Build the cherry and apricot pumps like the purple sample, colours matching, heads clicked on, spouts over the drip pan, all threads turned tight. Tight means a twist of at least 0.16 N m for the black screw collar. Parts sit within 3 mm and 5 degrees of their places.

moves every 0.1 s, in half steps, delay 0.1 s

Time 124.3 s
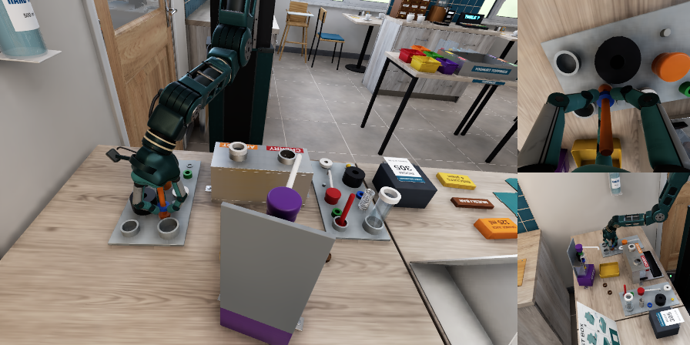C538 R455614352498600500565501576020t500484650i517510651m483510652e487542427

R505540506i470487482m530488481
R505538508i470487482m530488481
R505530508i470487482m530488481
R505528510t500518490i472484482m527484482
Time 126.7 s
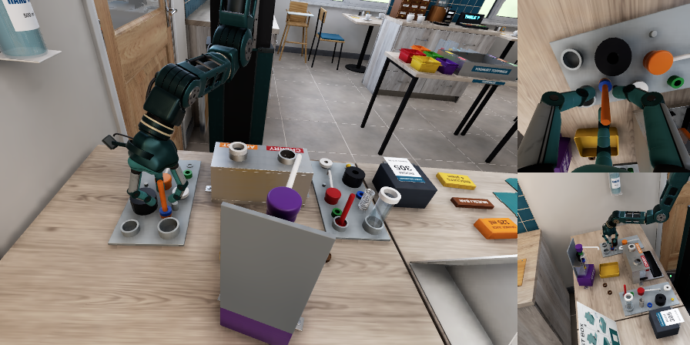C538 R455605353500600500565500576033t500476652i522513652m479512652e488543429

hold
Rt500504500i496498500m504498500
Rm505497500
Rt500505500
Rt500504500i496498500m505497500
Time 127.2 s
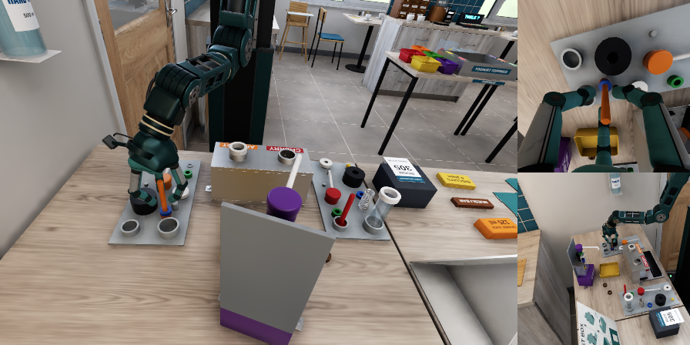C538 R455605353500600500565500576028t500478652i520511652m481511653e488543429

Rt500504500i496498500m505497500
Rt500504500m505497500
Rt500504500i496498500m505497500
Rt500504500i496498500m505497499
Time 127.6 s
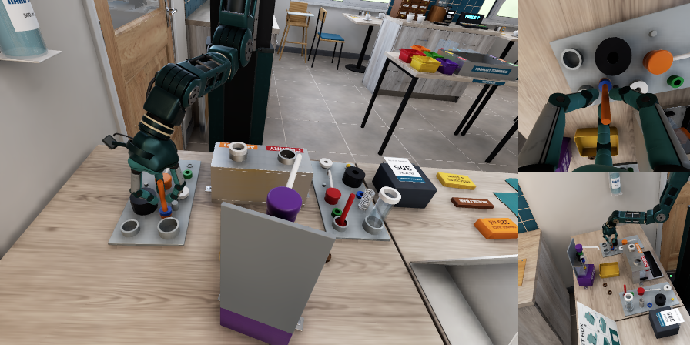C538 R455605353500600500565500576017t500483652i516509652m486508653e488543429

Rt500504500i496498500m505497499
Rt500504500i498499500m501500500
Rt500504500i501500500
Rt500505500
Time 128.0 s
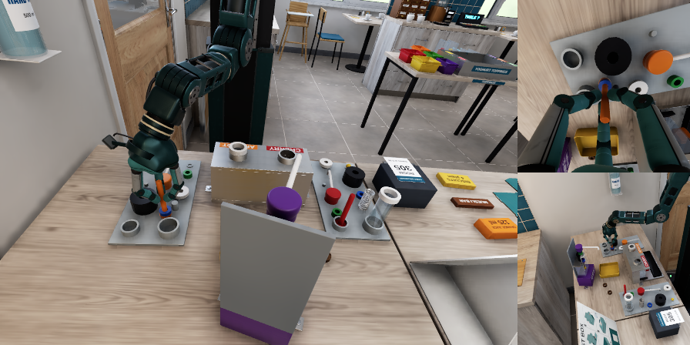C538 R455605353500600500565500576010t500488652i513508653m489506653e488543429

Rt500503498i494496497m507496497
Rt500505496i487493493m512493493
Rm512493493
Ri488494494m511494494
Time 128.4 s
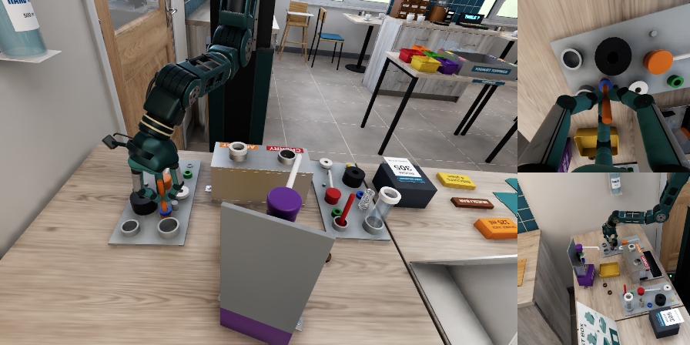C538 R455605353500600500565500576007t500490651i513507652m490506652e488543429

R500486500t500505498
R500460500i488494494
R507430505i488494494m511494494
R520410514500496500500t500505497m512494493
